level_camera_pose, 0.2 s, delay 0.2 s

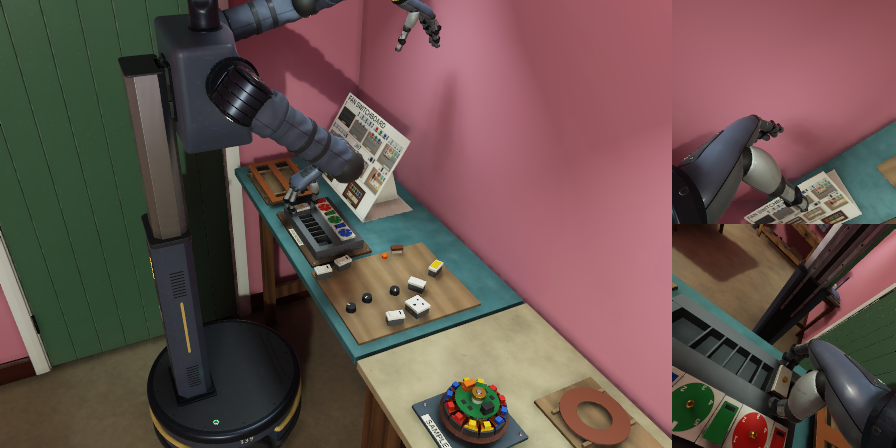R -74 993 1516, -3 100 -1, -91 -3 -42, 49, tips 15 16 124, 24 80 125, 7 80 125, -10 42 57, -22 41 52. L 237 482 1551, 0 100 0, -91 0 -41, 96, tips 15 12 123, 21 -106 124, 4 -106 125, -13 -107 122, -28 -104 102. Base. Camera 1853, 2 57 82, 100 -3 0
R481748629497600499409497458049t500500500i500500500m500500500r500500500l500500500 L559620638500600500409500459096t500500500i500500500m500500500r500500500l500500500 B500500500

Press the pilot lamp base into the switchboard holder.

R481743629500600500409500458051t500497500i500499500m499499500r500498508l501498507
